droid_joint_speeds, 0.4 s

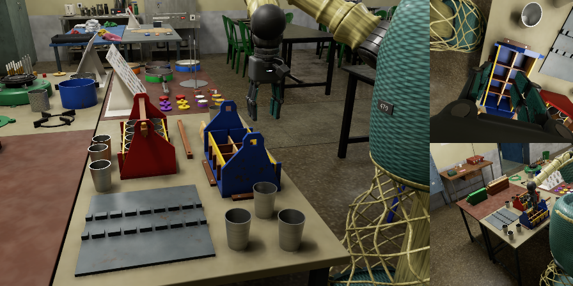R joints 130 40 61 134 111 70 -8, 502 -92 1021, 0 -2 -100, 100 0 0, 50. Torso joints 608. Base. Camera 809 784 1337, -17 -90 -41, -98 20 -1

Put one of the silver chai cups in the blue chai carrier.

[-0.16, -0.59, 0.18, -0.39, 0.11, -0.09, 0.18, 0.55, -0.001, 0.000, 0.000, 0.000]
